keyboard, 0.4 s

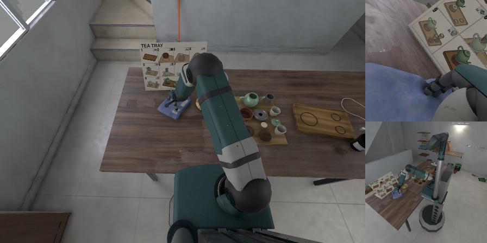R -59 823 611, 1 100 -2, -37 2 93, 94, tips 16 -8 122, 20 96 127, 3 105 126. Base. Head 0 60. Camera 848, 0 87 50, 100 0 0

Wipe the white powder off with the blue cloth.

> a95 w6 q7 index 1 2 -1 middle 0 1 0
